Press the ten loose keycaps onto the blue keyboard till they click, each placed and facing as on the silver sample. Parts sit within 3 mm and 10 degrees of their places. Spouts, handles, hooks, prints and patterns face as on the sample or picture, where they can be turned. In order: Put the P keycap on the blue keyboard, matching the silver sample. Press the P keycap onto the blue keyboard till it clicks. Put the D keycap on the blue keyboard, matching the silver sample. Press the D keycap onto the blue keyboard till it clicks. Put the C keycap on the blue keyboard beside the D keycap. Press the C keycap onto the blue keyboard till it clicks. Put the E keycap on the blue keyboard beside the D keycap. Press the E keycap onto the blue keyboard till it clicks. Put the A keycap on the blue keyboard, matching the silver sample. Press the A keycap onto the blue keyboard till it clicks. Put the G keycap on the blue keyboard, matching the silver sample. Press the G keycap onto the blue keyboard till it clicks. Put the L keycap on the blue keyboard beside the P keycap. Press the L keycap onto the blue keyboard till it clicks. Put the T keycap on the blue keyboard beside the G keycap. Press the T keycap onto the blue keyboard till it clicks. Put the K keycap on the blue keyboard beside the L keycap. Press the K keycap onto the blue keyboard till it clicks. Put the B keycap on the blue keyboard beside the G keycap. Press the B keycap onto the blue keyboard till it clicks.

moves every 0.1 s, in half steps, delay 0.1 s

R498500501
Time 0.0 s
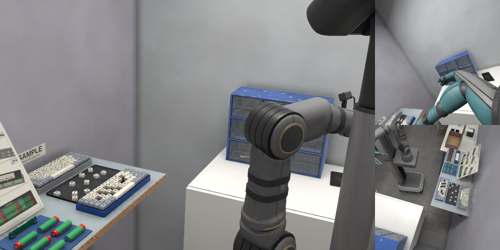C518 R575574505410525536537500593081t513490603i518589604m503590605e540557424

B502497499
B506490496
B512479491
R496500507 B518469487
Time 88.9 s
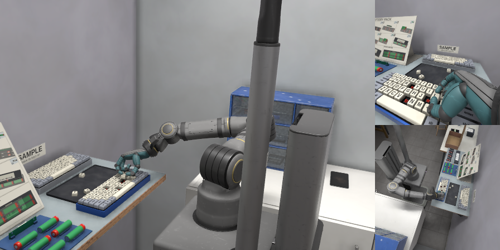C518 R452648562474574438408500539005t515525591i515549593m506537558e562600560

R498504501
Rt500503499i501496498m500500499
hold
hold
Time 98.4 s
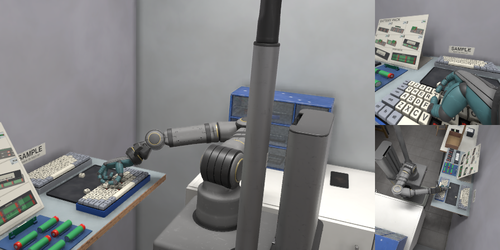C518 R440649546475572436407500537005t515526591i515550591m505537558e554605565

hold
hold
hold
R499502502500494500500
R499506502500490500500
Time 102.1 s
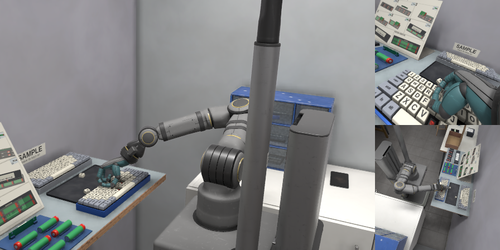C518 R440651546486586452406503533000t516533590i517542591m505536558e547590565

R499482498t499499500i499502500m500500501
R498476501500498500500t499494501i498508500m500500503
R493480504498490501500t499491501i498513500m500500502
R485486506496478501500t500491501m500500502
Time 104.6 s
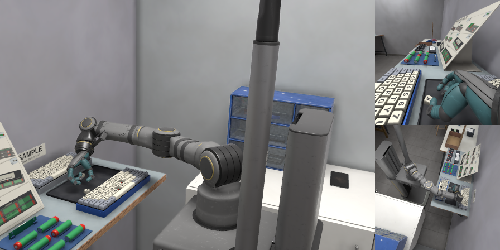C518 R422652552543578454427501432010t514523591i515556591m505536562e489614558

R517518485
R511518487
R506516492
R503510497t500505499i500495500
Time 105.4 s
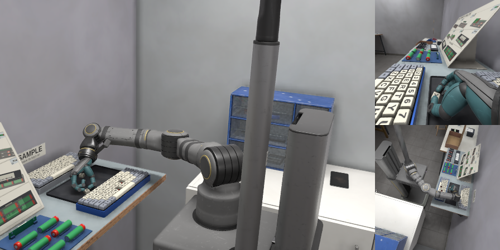C518 R424656550543578454427500432004t514527591i515551592m505536562e494617561

Rt500499499i500498499m500500498
hold
Rt500502499i500497499m500500497
R500490500
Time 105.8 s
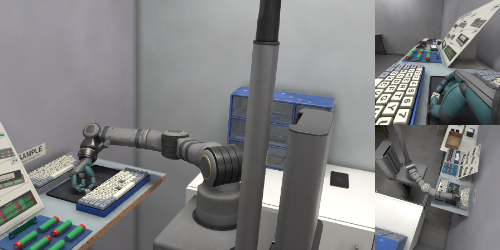C518 R424656550543578454427500432005t514525590i515550592m505536560e494617561

R500476500m500500498
R499458502500506500500t501503499m500500498
R495442505500516500500
R491444513500534500500
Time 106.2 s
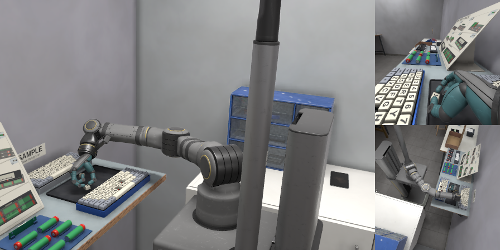C518 R424650550541578452424500435005t515526590i515550592m505536558e496614562

R489460520500552500500
R486480525500566500500e585502534
R483492530499570502500e585506530
R482498532499572502500
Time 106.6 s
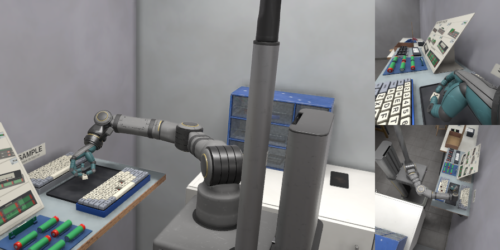C518 R421645554521578441406501467005t515526590i515550592m506536558e509613568

R483500536501572502500
R489500534500572500500
R494498531500572500500
R501498527500572500500e575452502
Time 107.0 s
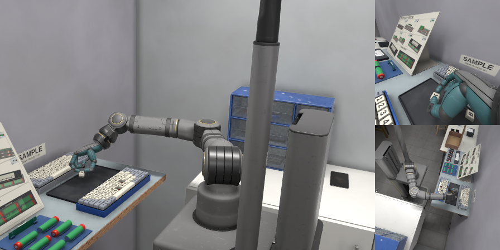C518 R417645559496578438400500507005t515526590i515550592m505536558e520610570

R508500523500572500500e569428493
R515500517501568502500
R520500511501562502500
R523500506500556500500e496340441
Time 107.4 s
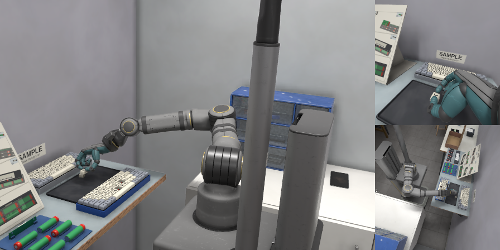C518 R419645564467579448415500553005t515526590i515550592m506536558e533591568

R523504500498550501500
R526504495498542499500
R524496497498540501500
R526490503501542502500
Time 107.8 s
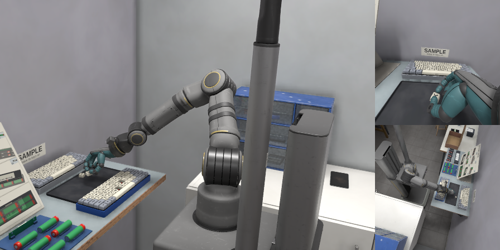C518 R423646563454578458434502575005t515526590i515550592m506536558e521560547

R537488504502552501500
R552492500502562501500
R567494494502570499500
R573496488502574499500
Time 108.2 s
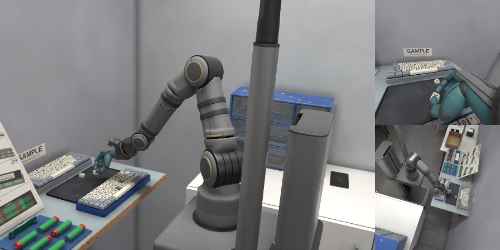C518 R431645563441577478465500594005t515526590i515550592m506536558e512549524

R577500485499574498500
R574504481499572498500
R563510482499572496500
R553514483499570496500t499502499i501497498
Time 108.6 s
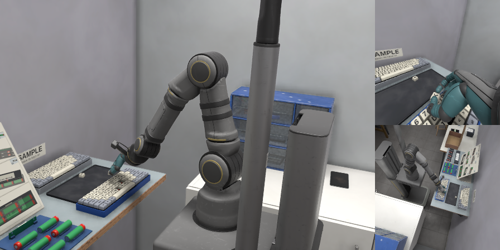C518 R444644561436577507511500599005t515526590i515550592m506536558e514546512

R541518484499558496500
R528522488499542496500
R512520492499522496500
R503516497
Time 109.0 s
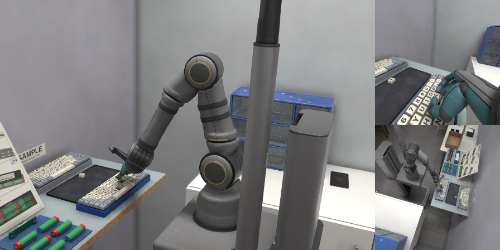C518 R451647559442578525540500592005t514525590i516550591m505536558e511547512

R500510500
hold
hold
R498500501
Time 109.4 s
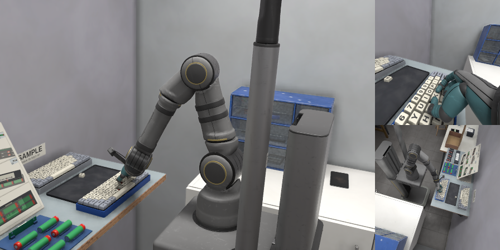C518 R451648559443578525540500591005t514525590i516550591m505536558e509547513

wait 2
R499502502500496500500
R499506502500492500500
R499508502
R499510502
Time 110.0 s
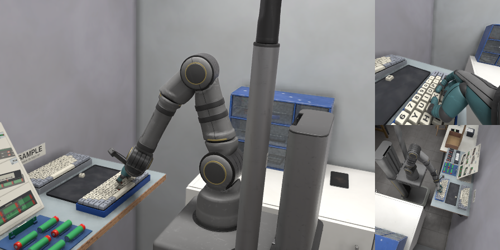C518 R450649559442578524537500593005t514525590i516550591m505536558e509548513

R499508502
R501506502i500498499
Rt500501500i500499500
Rt500499500i500501500
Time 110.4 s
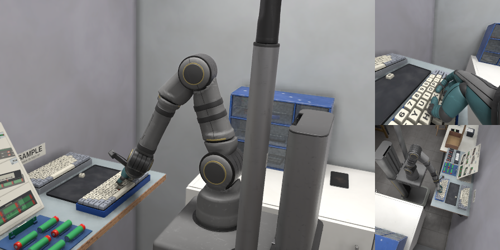C518 R450650559442578524537500593005t514525590i515550592m505536558e508548514

Rt500498500
Rt500497500i500503500
Rt501500500i499504500m500500502
Rt500501500m500500503
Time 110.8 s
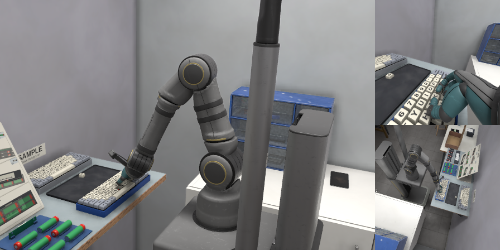C518 R451650559442578523537500593009t514523590i515552592m505536558e508548514

R498498501499500496500m500500504
R499494502496498495500t500503500i500497500
R499492502493498490500t500505500i500495500
R499492504490500486500i501495500
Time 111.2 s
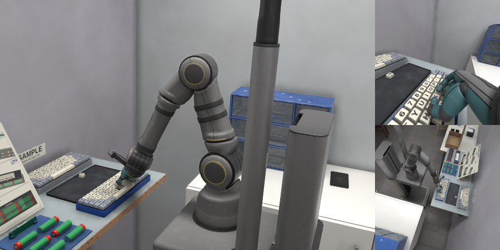C518 R450650559445580522537500593005t514527590i515551592m505536562e509548513

R499494502489500484500i500495500
R497496503490500486500i500495500
R498500501493500490500t500502500i500495500
R499502502t501503500i501495500
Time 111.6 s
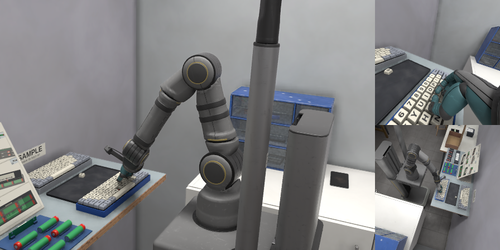C518 R450649560452586517537503593000t514530591i516546592m506536562e511547513

R501506502t500504500
R499506502t500504500
R498508501t500504500
R500510500t500500499i500499499
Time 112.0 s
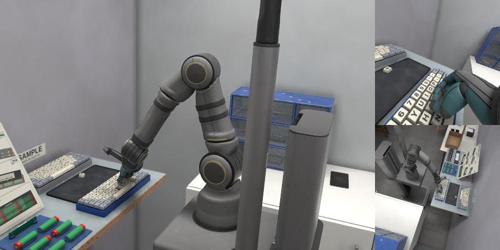C518 R450650560453587516537503593000t514533591i516543592m506536562e509548513

R500512500t500502498i500497498m500500499
R501512502m500500498
Rm500500497
hold
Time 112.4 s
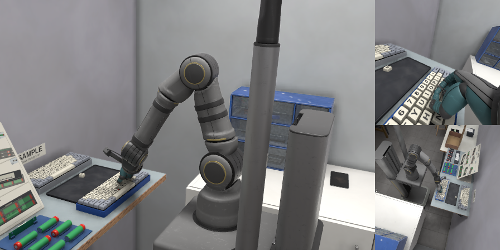C518 R450651560452586516537503593000t515533590i516542591m506536560e509548514

R500508500498500499500t500502500m500500498
hold
hold
hold
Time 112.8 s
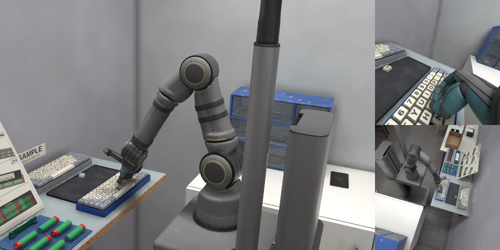C518 R450651560453587516537503593000t515533590i516542591m506536558e509548514

R500498500
R500490500m500500499
R498480501t500499500i500502500m500500501
R499476502t500494500i499509500m500500502
R490480507501498502500t499491500i498513500m500501503
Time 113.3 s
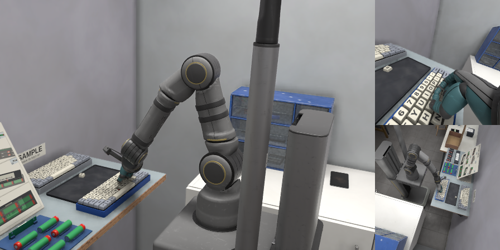C518 R450649559453587515537503593000t515532590i516543591m506536558e511547513

R479486514504496505500t499492500m500501503
R460488526505494509500
R444488537505490511500m500500502
R430490545506488513500i500501500
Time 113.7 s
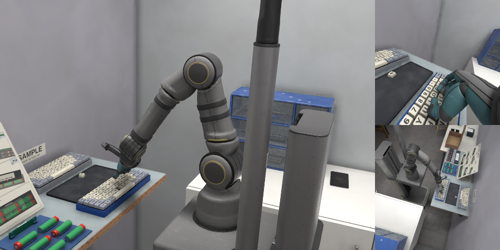C518 R445646562449585516534503594010t514524590i514555591m506537562e509548514

R420496550508488512500
R415500553508490512500
R415502553506490515500e452530545
R420510550506488515500
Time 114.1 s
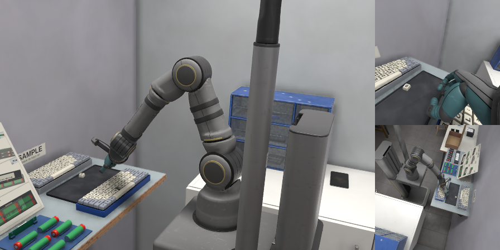C518 R431645572442580515527501596010t514524590i514556591m506537563e501552521

R431518544506488515500
R447528532503490512500
R462532521503492510500
R480524512
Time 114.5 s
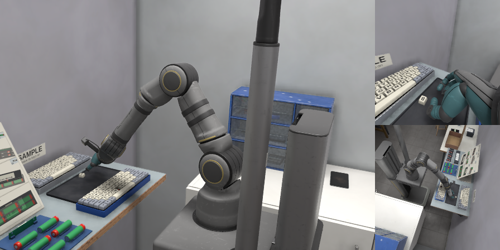C518 R418649579435575513521500598011t514524590i514556591m506537563e494558527

hold
hold
hold
R490506503
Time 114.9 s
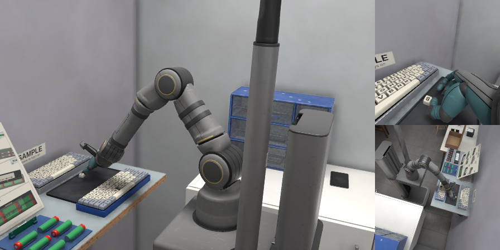C518 R417651580433573513519500598011t514524590i514556591m506537563e492560529

R480512504
R474518505
R478518504501500502500
R487516504
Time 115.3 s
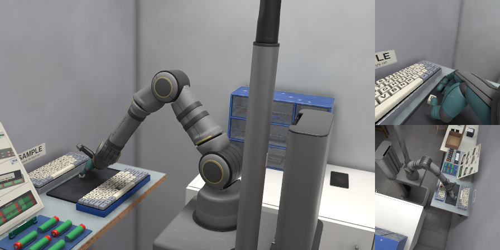C518 R413654581433573513519500598011t514524590i514556591m506537563e489563530

R494512502t500502500i500497500
R496508501t501504500i501495500
R498506501
Rt500503500i500495500
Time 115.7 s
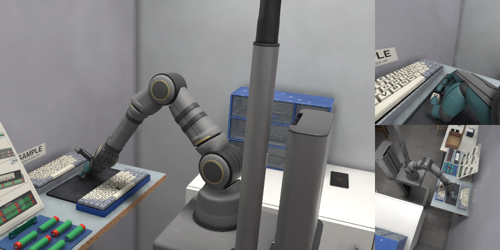C518 R412656581433573513519500598006t515526590i515552592m506537563e488564531

Ri500495500
Rt500498500i500499499
Rt500500499i500498498m500500498
Rm500500497
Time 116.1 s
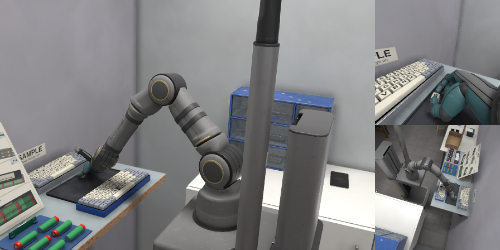C518 R412656581433573513519500598006t515526591i515550592m506537563e488564531

R500496500t500503499i500498500
R500484500m500500497
R500468500500502500500
R505448496500510500500i500497499
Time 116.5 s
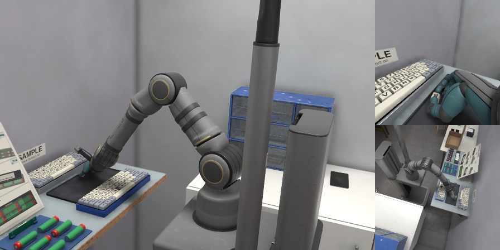C518 R412654581433573513519500598005t515526590i515550592m506537558e489563530

R511438488500524500500
R523450477501542502500
R532472468500558500500
R544490456500568500500
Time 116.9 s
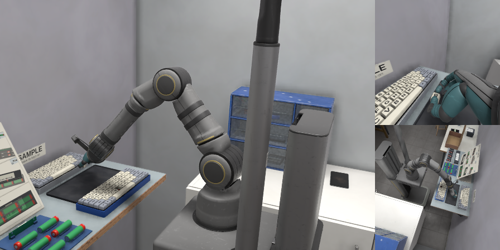C518 R416645577437572528541500591005t515526590i515550592m506537558e491559524

R552498450499572498500
R559502444499572498500
R559502444499572498500
R557502444500572500500
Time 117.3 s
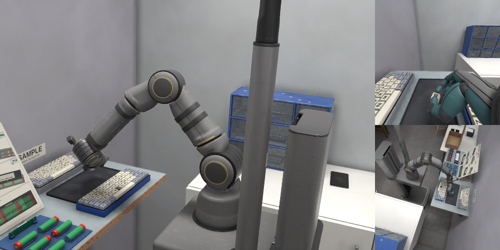C518 R426644568456573553577500564005t515526590i515550592m506537558e487561520

R557500444500574500500
R558500446499574498500
R558500446499574498500
R556502447501572498500
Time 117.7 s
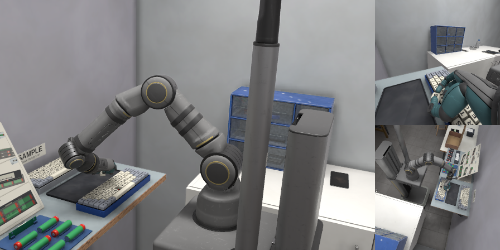C518 R438644558484573566597500523005t515526590i515550592m506537558e482564519

R554502449502572499500
R548504455502572499500
R542506463500570500500
R530512473500558500500
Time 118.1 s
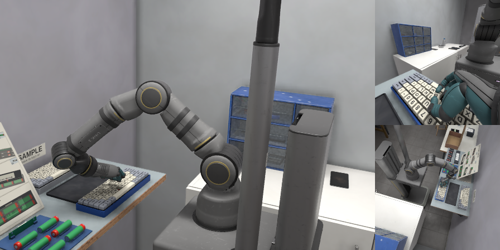C518 R448645549514573567598500479005t515526590i515550592m506537558e479568520

R520516484500542500500
R512516492499524498500
R506514498
hold
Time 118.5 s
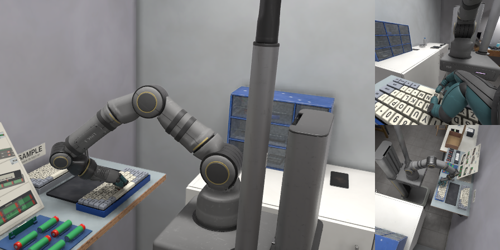C518 R451648547528573563592499460005t515526590i515550592m506537558e477572522

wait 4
R501500502
hold
hold
R501502502500494500500
R501504502500488500500
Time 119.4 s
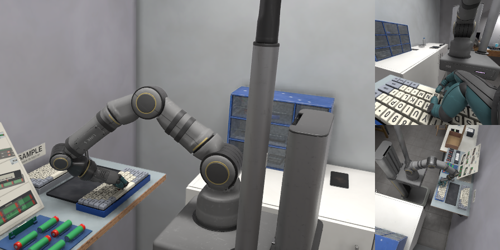C518 R451649547527573563592499461005t515526590i515550592m506537558e477572522

R500508500
R500508500
R500508500
R501506502
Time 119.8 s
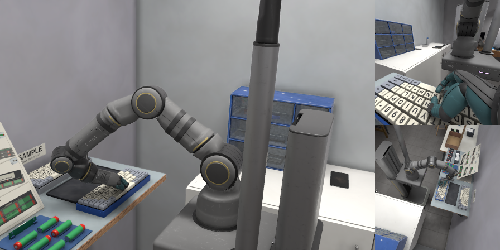C518 R451650547524573564594499465005t515526590i515550592m506537558e477572521

Rt500501500i500499500
Rt500499500i500501500
Rt500498500i500502500
Rt500497500i500503500
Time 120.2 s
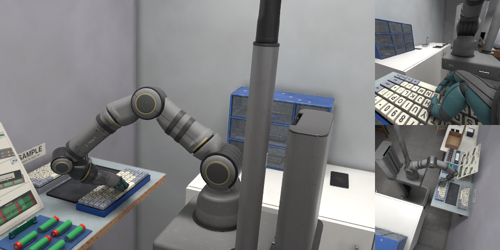C518 R451651547524573564594499465006t514525590i515551592m506537558e476572521

Rt500499500i500503500m500500502
Rt500501500m500500503
R501496502496500501500i500501499m500500503
R502494501493500504500t500502500i500496499m499500503
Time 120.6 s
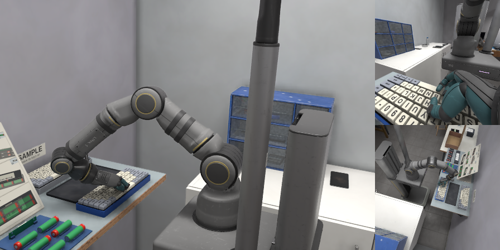C518 R451650547524573564594499465008t514525590i515554592m506537561e477572521

R502492501484500509500t500505500i500495500
R503492503477498515500i500495500
R503492503475498515500i501495500
R503494503477500513500i501495500
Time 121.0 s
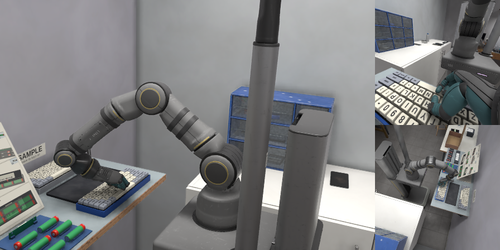C518 R451649547518582555594502466001t514529591i515548592m505537562e481568523

R501498502484500509500t500502500i501495500
R501502502491500505500t500503500i500495499
R501506502t500504500i500497499
R501508502t500504500
